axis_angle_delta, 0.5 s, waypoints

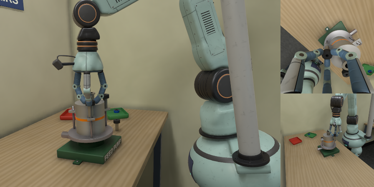R 347 206 198, 0 -1 -100, 36 -93 1, 23, tips 0 -20 146, 16 9 146, -17 9 146. Base. Camera 26 799 356, 25 -95 -20, -97 -26 0

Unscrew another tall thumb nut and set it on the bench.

position: 0.0 0.0 0.1; rotation: 0.00 0.01 1.00 68.3; gripper: 0.8; thumb: 0.0 1.5 -0.7; index: -1.9 -1.1 -1.1; middle: 1.9 -1.0 -1.1
base: 0.0 0.0 0.0
